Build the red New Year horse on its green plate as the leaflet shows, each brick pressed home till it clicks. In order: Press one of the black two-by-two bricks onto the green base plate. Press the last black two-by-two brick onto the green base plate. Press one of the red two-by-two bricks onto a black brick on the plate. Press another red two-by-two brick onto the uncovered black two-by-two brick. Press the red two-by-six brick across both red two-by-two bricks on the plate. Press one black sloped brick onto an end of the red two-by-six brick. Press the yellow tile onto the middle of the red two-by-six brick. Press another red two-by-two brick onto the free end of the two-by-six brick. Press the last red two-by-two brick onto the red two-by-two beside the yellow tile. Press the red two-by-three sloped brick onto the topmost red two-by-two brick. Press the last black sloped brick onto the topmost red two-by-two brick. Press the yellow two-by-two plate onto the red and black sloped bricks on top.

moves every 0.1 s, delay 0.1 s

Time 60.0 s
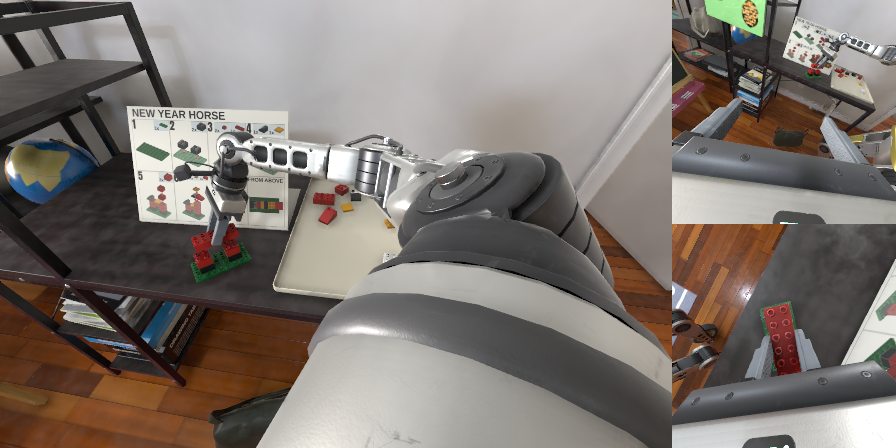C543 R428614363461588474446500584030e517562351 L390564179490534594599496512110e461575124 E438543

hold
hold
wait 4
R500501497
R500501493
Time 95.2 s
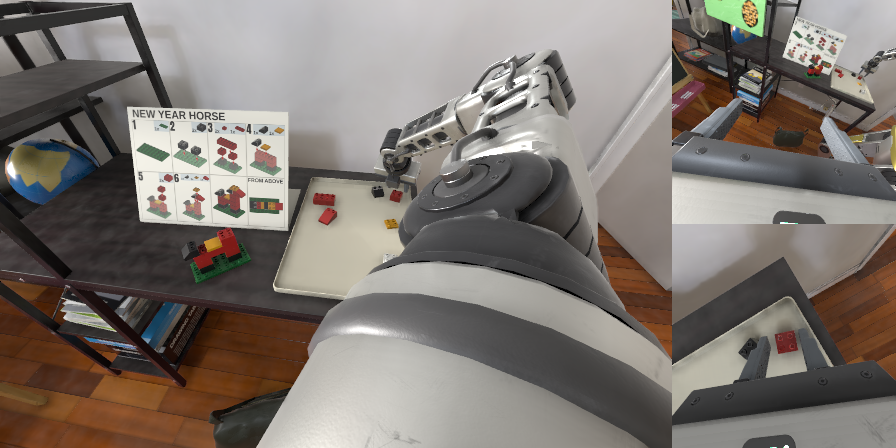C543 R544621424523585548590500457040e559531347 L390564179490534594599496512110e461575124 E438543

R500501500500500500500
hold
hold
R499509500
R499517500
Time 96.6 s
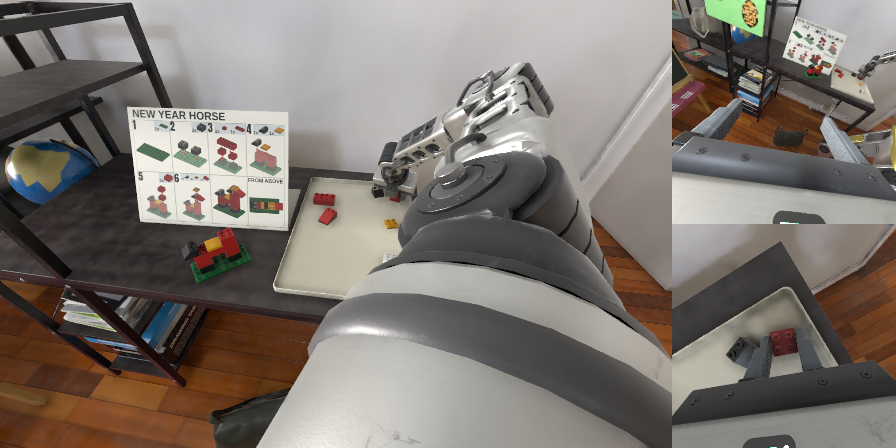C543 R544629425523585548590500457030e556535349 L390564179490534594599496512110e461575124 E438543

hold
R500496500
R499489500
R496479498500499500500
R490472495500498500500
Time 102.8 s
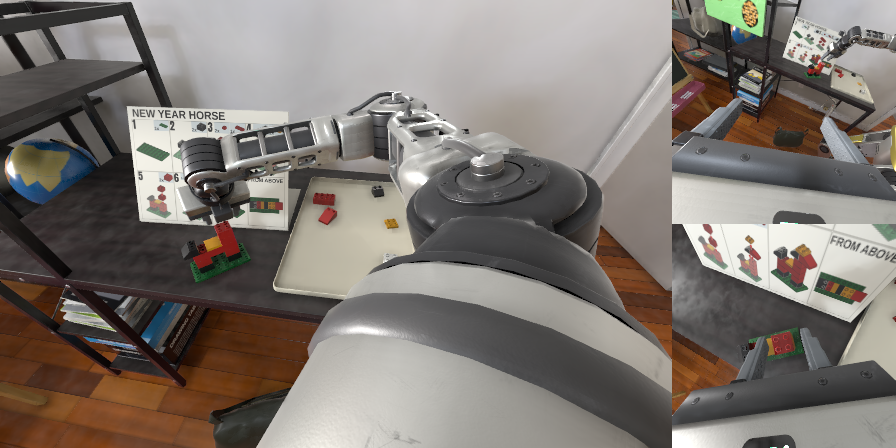C543 R437598367474585545587501549045e521546356 L390564179490534594599496512110e461575124 E438543

R538499522497525499500
R548505528496530499500
R555508533496531499500
R559510535497531499500
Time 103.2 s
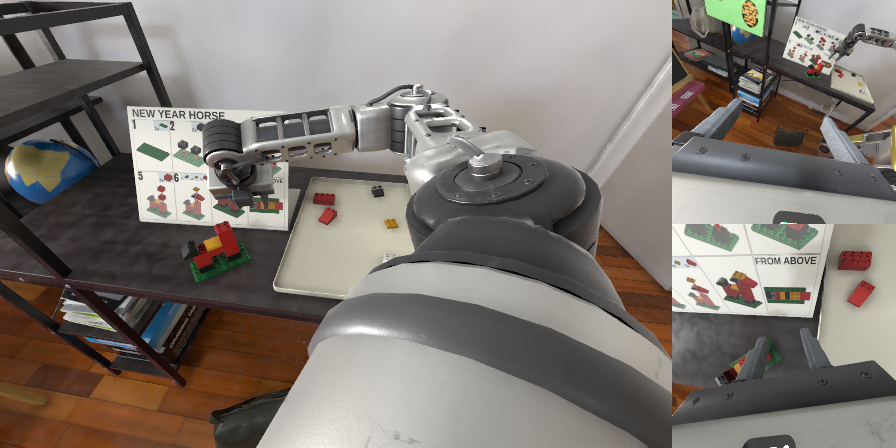C543 R454598377493588547599501513045e528544356 L390564179490534594599496512110e461575124 E438543

R560510537497531499500
R558511537497529500500
R554513536497527501500
R549517533497525501500
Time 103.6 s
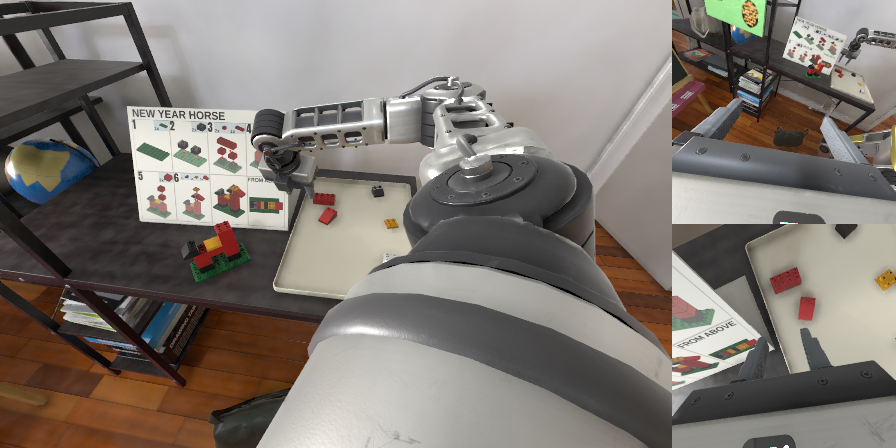C543 R479603393514590541595500469045e540541354 L390564179490534594599496512110e461575124 E438543

R538523526498520501500
R527528518499514501500
R515532510500508500500
R506532505500503500500
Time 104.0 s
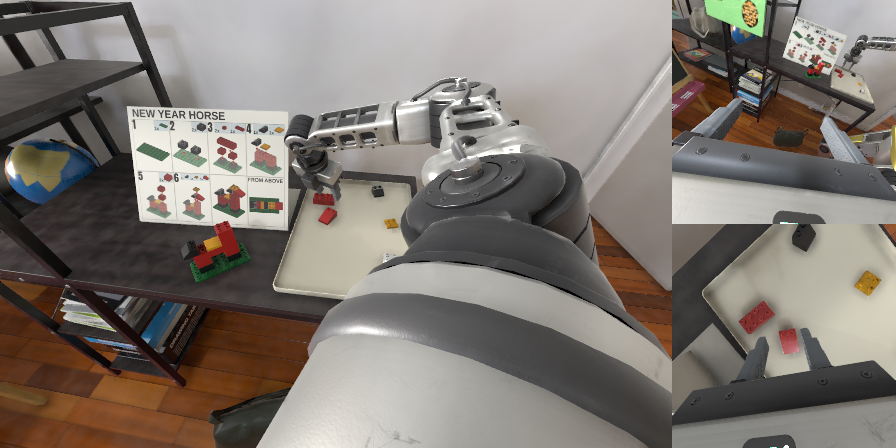C543 R494613403522591534583500444045e543541354 L390564179490534594599496512110e461575124 E438543

R501524501
R500513500
hold
hold
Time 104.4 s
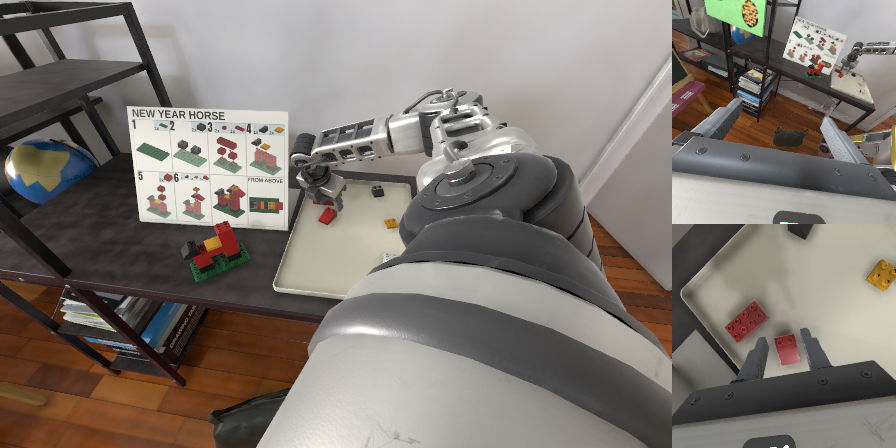C543 R495622404523591534582500443045e541544354 L390564179490534594599496512110e461575124 E438543

hold
R500509501e496499501
R500517502500499500500
R499517501
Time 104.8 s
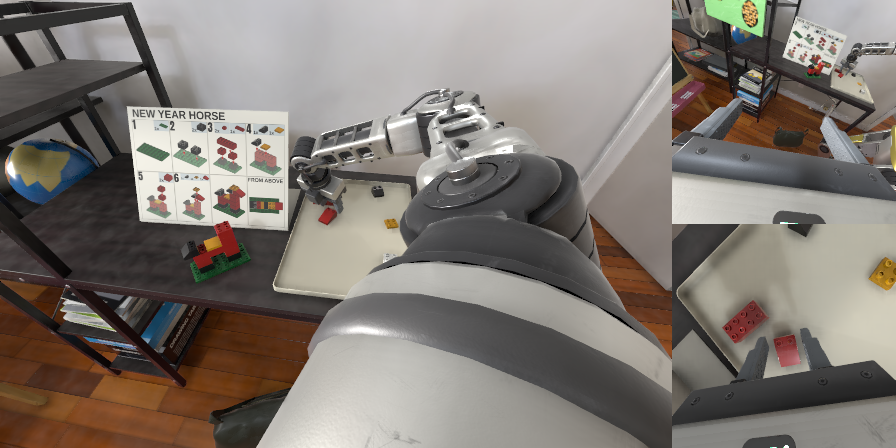C543 R495625404523591534583500444045e540544354 L390564179490534594599496512110e461575124 E438543

R500512500
R500506500
hold
hold
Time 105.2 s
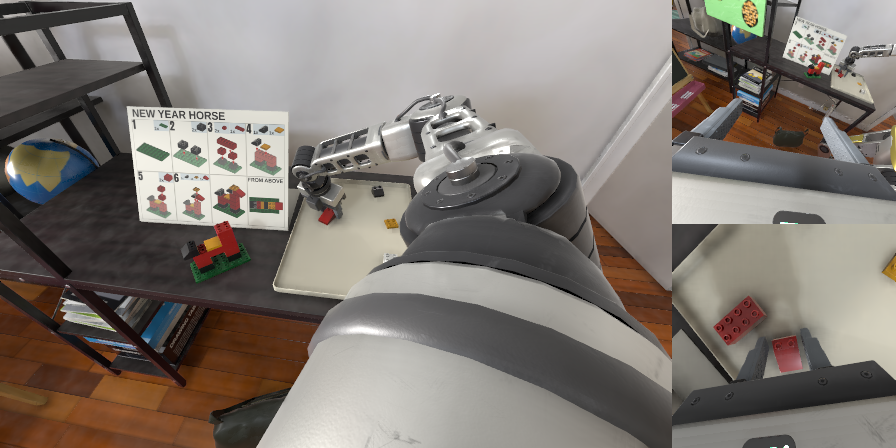C543 R495629404523591534583500444045e538546354 L390564179490534594599496512110e461575124 E438543

hold
R500500500500500500460
R500500500500500500460
R500500500500500500460
hold
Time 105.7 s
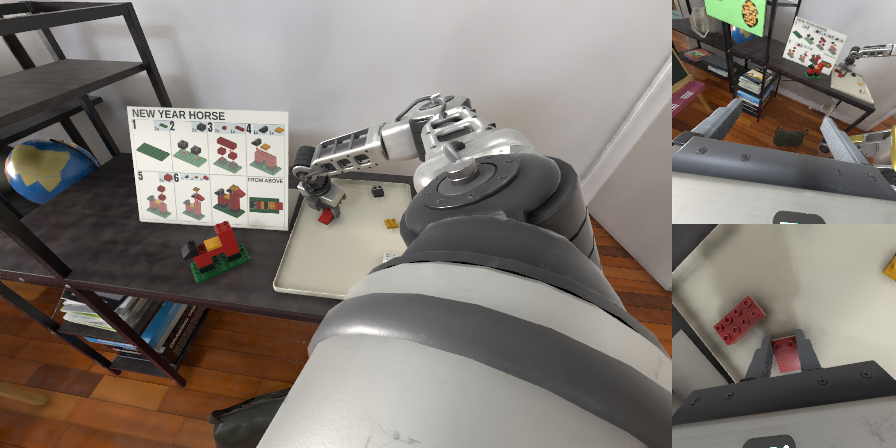C543 R495629404523591534583500444031e538546354 L390564179490534594599496512110e461575124 E438543

R500496500
R500489500
R499478500500499500500
R498465499500497500500
R495461497500493500500
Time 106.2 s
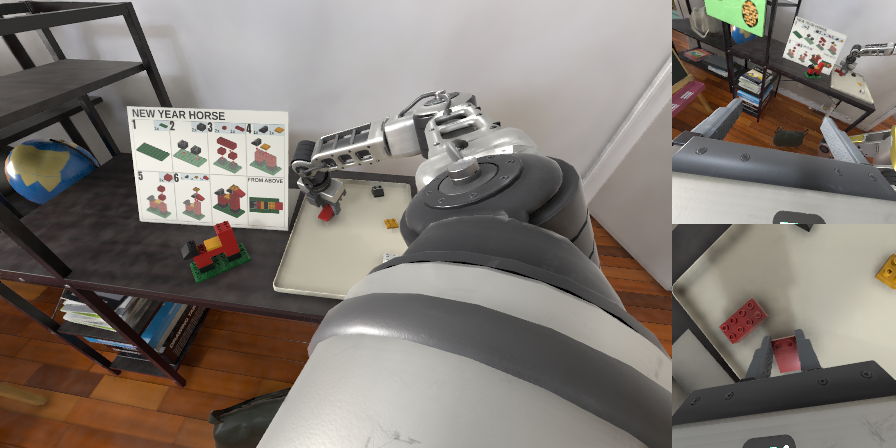C543 R495624404522591534583500445030e540544354 L390564179490534594599496512110e461575124 E438543

R489465494500486500500
R483473491500478500500
R478480488500471500500
R475487486500468500500
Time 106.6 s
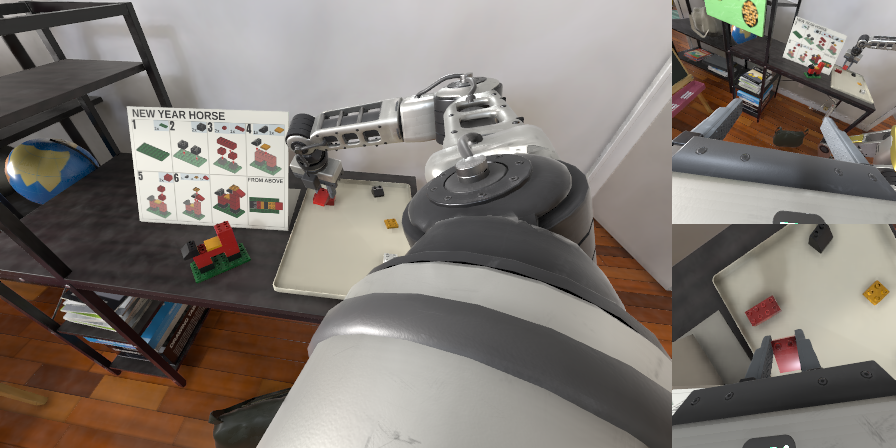C543 R490609402515591538593500463030e545539353 L390564179490534594599496512110e461575124 E438543

R474491486500467500500
R474493486499467500500
R474494485499467500500
R474494484500466500500
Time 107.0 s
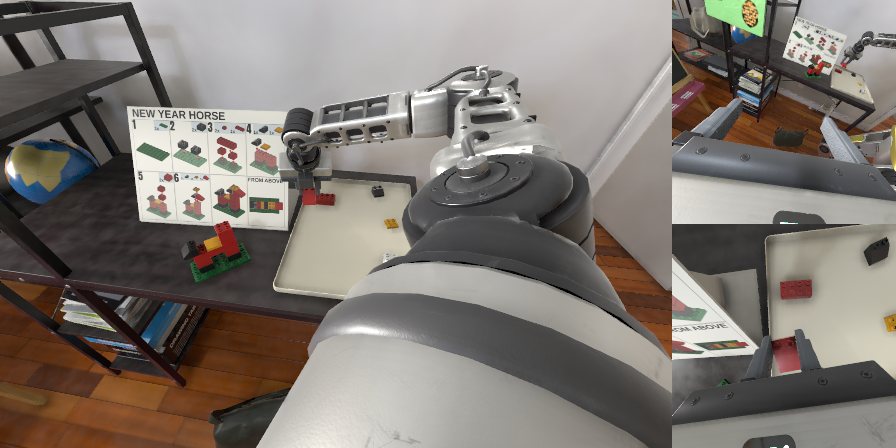C543 R479605396496591540599500510030e548537352 L390564179490534594599496512110e461575124 E438543

R474495484500466500500
R473495483500467500500
R473495483500467500500
R474495483500466500500
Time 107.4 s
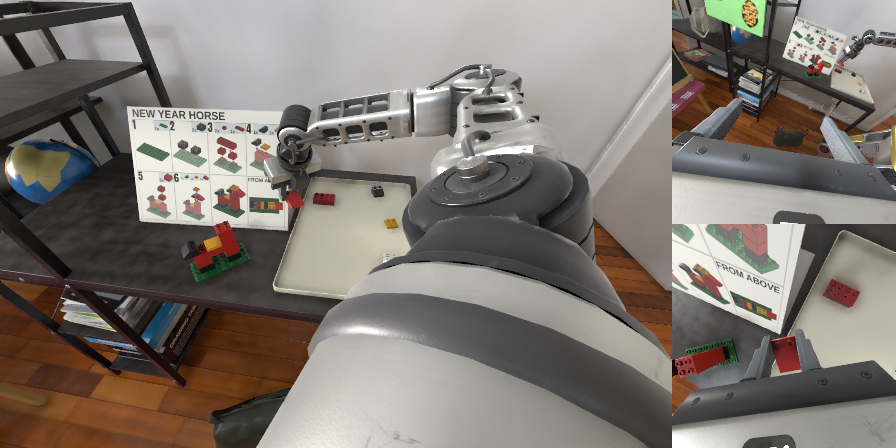C543 R468602389477592533582500557030e549536352 L390564179490534594599496512110e461575124 E438543

R474496483500466500500
R474496483500466500500
R474495482500467501500
R475495482500467501500
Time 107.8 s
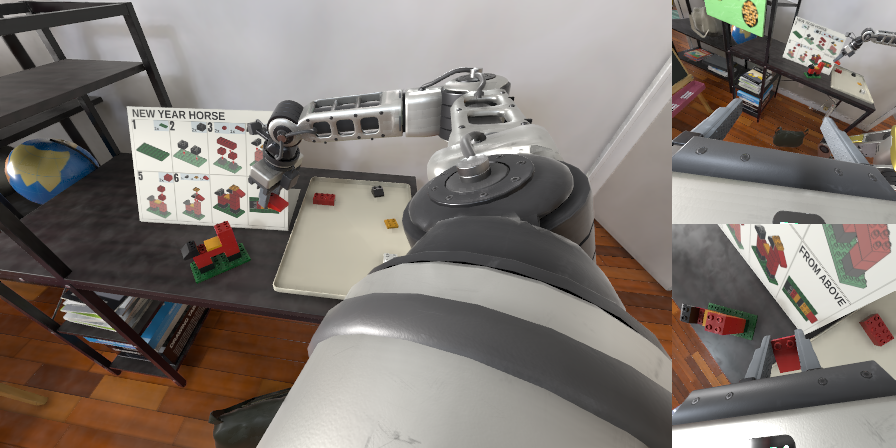C543 R457600381464592518545500589030e545538353 L390564179490534594599496512110e461575124 E438543

R476496482500466500500e481504505
R476496482500466500500
R476496482500466500500
R477498482500467500500
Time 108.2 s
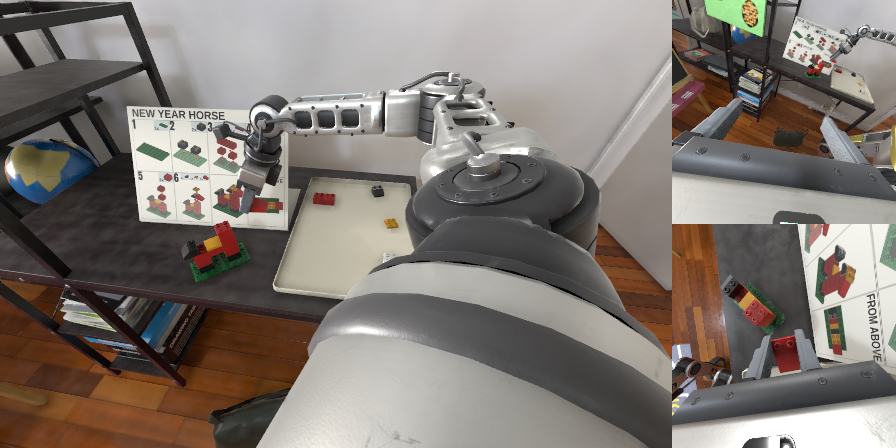C543 R446598373459591499497500600030e538540355 L390564179490534594599496512110e461575124 E438543

R479500483500469500500
R483503486500475500500
R488506491500482501500
R493508495501489501500
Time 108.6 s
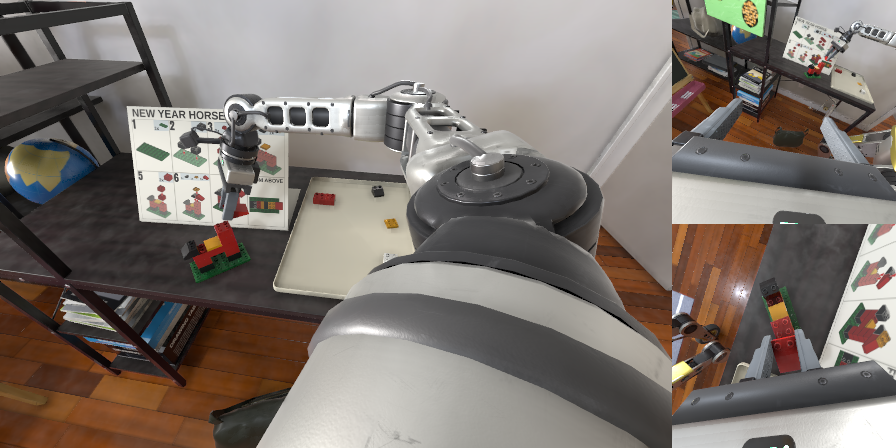C543 R437598366464591481454501589030e526544356 L390564179490534594599496512110e461575124 E438543

R498508498
R500506499
hold
hold
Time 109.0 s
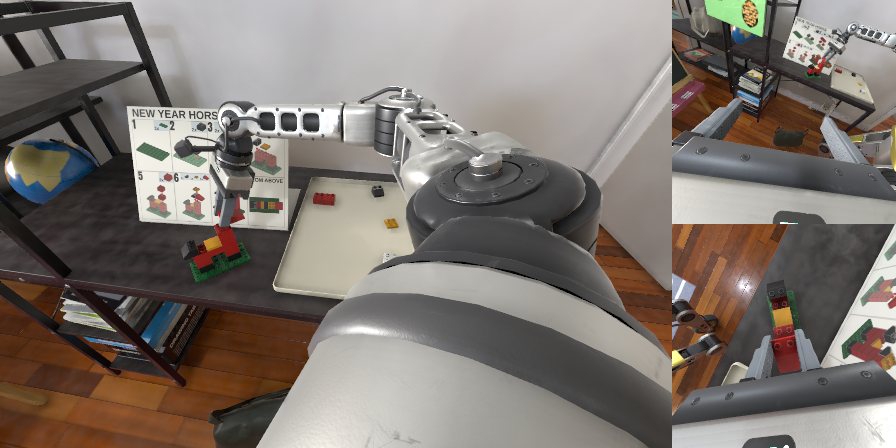C543 R436601365465591478446499584030e524545356 L390564179490534594599496512110e461575124 E438543

hold
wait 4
R499501500499500500500
R499502500
R499503500
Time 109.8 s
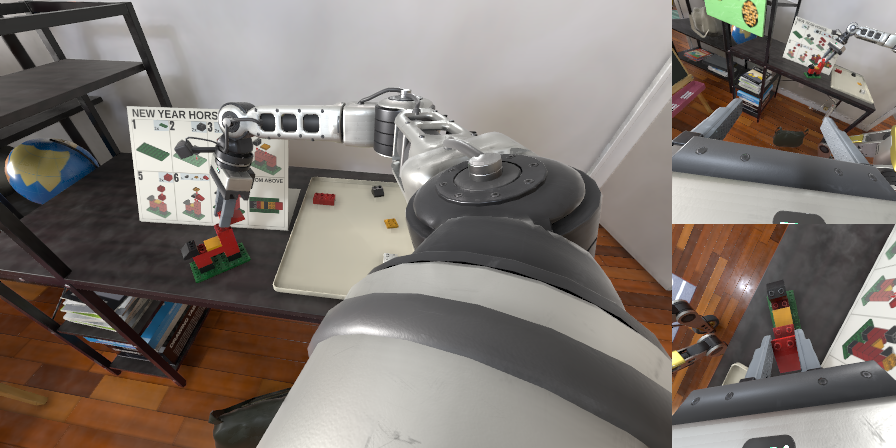C543 R435602365465591478446500584030e523545356 L390564179490534594599496512110e461575124 E438543

R500504501
R500504500
R500504500
R500505500
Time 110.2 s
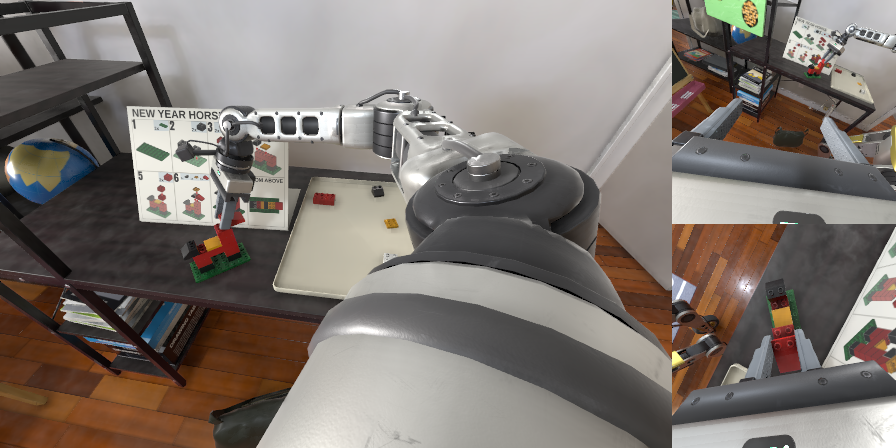C543 R435603365465591478446500584030e523546356 L390564179490534594599496512110e461575124 E438543

R500506500
R500509500500500499500
R500509500
R500509500
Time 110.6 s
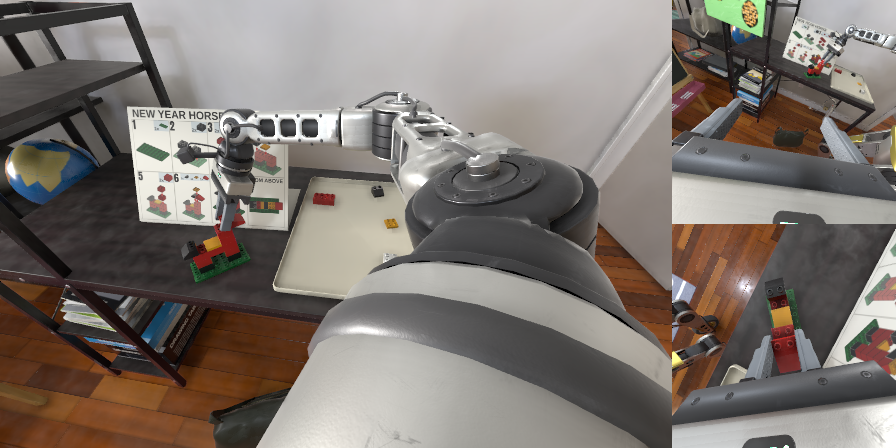C543 R435604365465591478446500584030e522547356 L390564179490534594599496512110e461575124 E438543

hold
hold
R500505500500500499510
R500501500500500500515
R499497500
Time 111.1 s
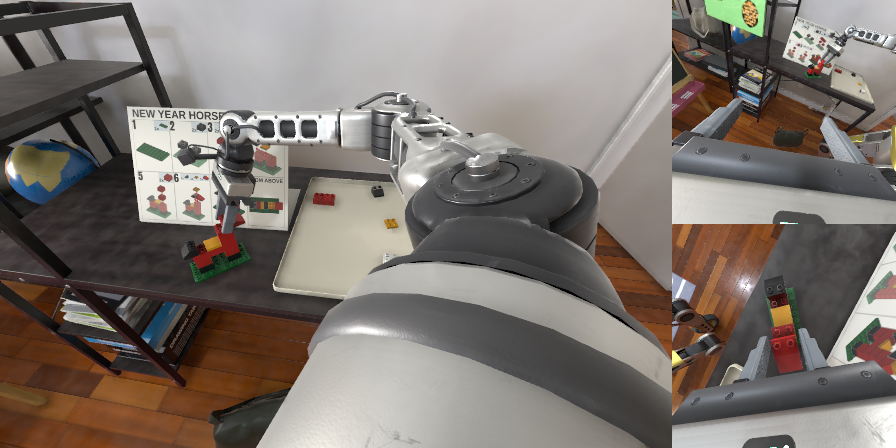C543 R435605365466591477446501584046e522547355 L390564179490534594599496512110e461575124 E438543

R500495500
R500491500
R501484501
R504474503500503500500
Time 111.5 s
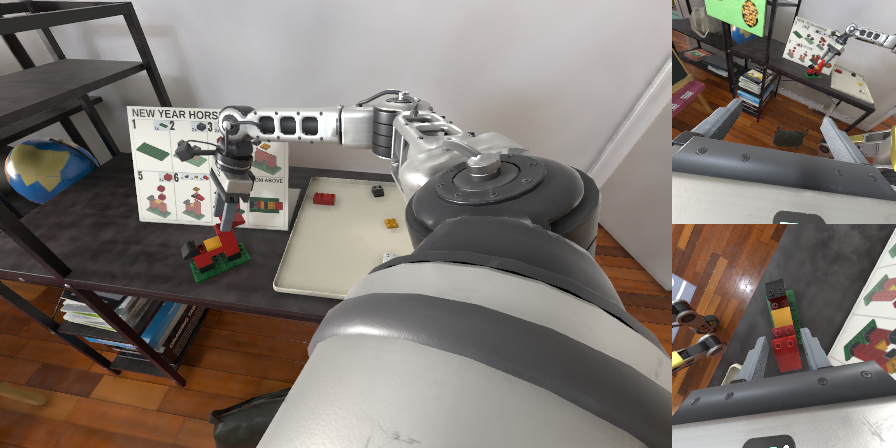C543 R435602365465591477446500584045e523546356 L390564179490534594599496512110e461575124 E438543

R510470507500506500500
R520477514500512501500
R531488522499519501500
R542499531499526501500
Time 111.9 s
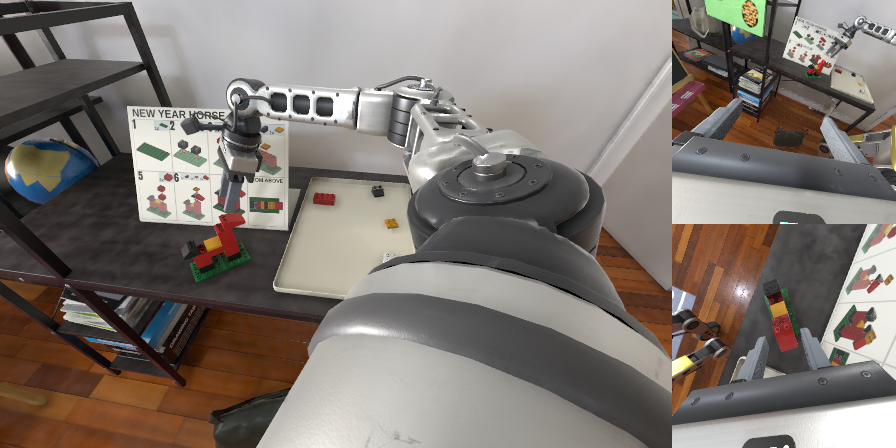C543 R442592370462591483458500591045e529542356 L390564179490534594599496512110e461575124 E438543

R550506537500531501500
R556510541500533501500
R558511541500534501500
R559512541500534501500
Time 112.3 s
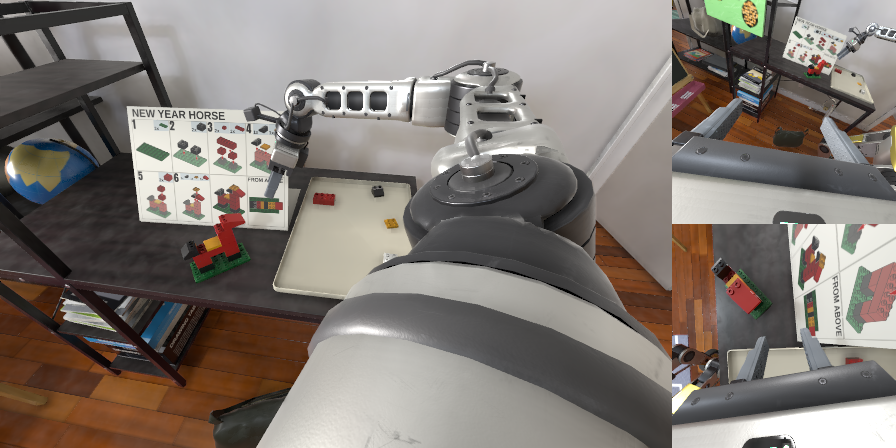C543 R463594386456590501503500600045e548536352 L390564179490534594599496512110e461575124 E438543

R559513541500534501500
R560514542500534500500
R560513542501534500500
R561513541501534500500e513495492
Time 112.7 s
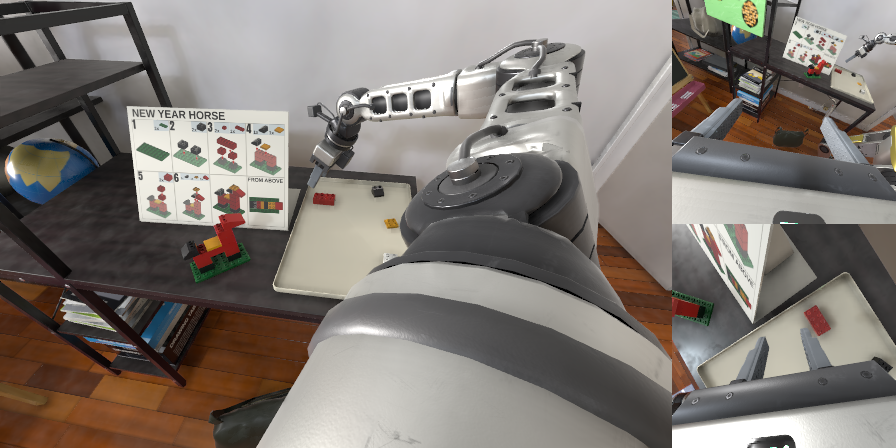C543 R489600404462590522551501586045e561528346 L390564179490534594599496512110e461575124 E438543

R561513540501534501500e508499495
R560515539501533501500
R558518536501532500500
R549521531501528500500
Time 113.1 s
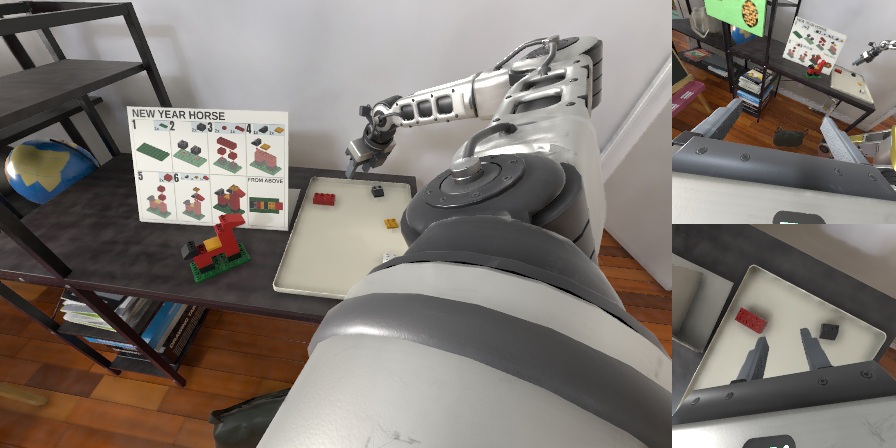C543 R515606421476589539586501551045e564527344 L390564179490534594599496512110e461575124 E438543

R539524524501522499500
R524529515501513499500
R512531508501506500500
R504523503500502500500
